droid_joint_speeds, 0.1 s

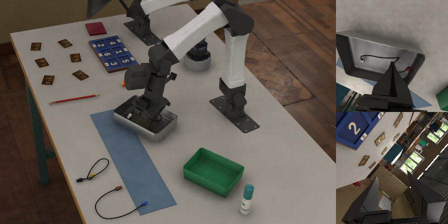R joints -46 -61 159 26 38 15, 272 -317 130, 93 17 -33, 9 77 64, 75. L joints 11 4 120 48 88 32, 324 221 34, 14 -6 -99, -35 93 -10, 0. Camera 1082 1372 1170, -45 -64 -63, -84 54 4

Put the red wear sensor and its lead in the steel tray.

[0.00, 0.00, 0.00, 0.00, 0.00, 0.00, 0.00, 0.00, 0.00, 0.00, 0.00, 0.00, 0.00, 1.00]
